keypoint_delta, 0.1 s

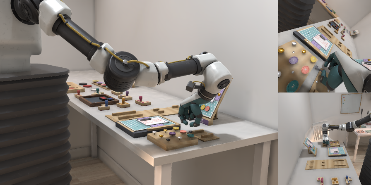R 183 350 1111, 0 100 0, -57 0 83, 4, tips 18 33 107, 18 61 108, 7 43 75, -10 40 66, -22 39 60. Base. Camera 379, 0 20 98, 100 -1 0

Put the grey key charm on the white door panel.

R500502500502501496497500504t500501500i500499499m500500500r500500500l500500500
